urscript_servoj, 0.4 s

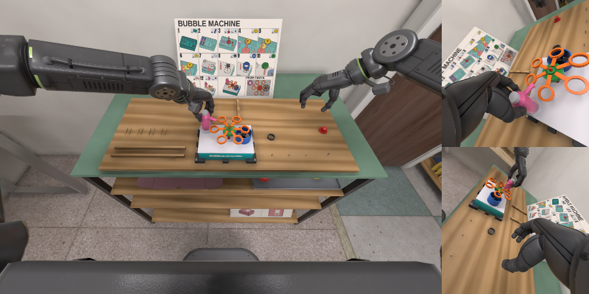R joints 100 63 -101 87 123 -63 -53, 538 -287 160, 0 1 -100, 37 93 1, 46, tips 13 10 104, 20 69 105, 5 69 106, -8 34 56, -18 34 49. L joints 111 35 -119 109 74 -40 46, 528 55 130, 0 0 -100, -79 61 0, 21, tips 14 -21 104, 22 -57 106, 3 -52 104, -9 -37 47, -18 -35 43. Torso joints 681. Base. Head 0 54. Camera 126 0 521, 58 0 -82, 0 -100 0
servoj([1.7439, 1.1017, -1.7620, 1.5164, 2.1546, -1.1006, -0.9198]) # right
rq_move(110) # right
set_thumb([0.013, 0.010, 0.104]) # right
set_index([0.020, 0.069, 0.105]) # right
set_middle([0.005, 0.069, 0.106]) # right
set_ring([-0.008, 0.034, 0.056]) # right
set_little([-0.018, 0.034, 0.049]) # right
servoj([1.9322, 0.6171, -2.0686, 1.8953, 1.2924, -0.6911, 0.8010]) # left
rq_move(188) # left
set_thumb([0.014, -0.021, 0.104]) # left
set_index([0.022, -0.057, 0.106]) # left
set_middle([0.003, -0.052, 0.104]) # left
set_ring([-0.009, -0.037, 0.047]) # left
set_little([-0.018, -0.035, 0.043]) # left
set_torso([0.681])
set_base([0.000, 0.000, 0.0000])
set_head([0.0016, 0.9506])

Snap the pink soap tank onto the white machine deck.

servoj([1.7290, 1.1230, -1.7707, 1.5154, 2.1392, -1.0677, -0.9016]) # right
rq_move(127) # right
set_thumb([0.013, 0.013, 0.104]) # right
set_index([0.020, 0.066, 0.105]) # right
set_middle([0.005, 0.066, 0.105]) # right
set_ring([-0.008, 0.033, 0.056]) # right
set_little([-0.017, 0.033, 0.050]) # right
servoj([1.9334, 0.6142, -2.0690, 1.8981, 1.2936, -0.6875, 0.8038]) # left
rq_move(235) # left
set_thumb([0.015, -0.040, 0.097]) # left
set_index([0.019, -0.045, 0.103]) # left
set_middle([0.004, -0.044, 0.101]) # left
set_base([0.000, 0.000, 0.0004])
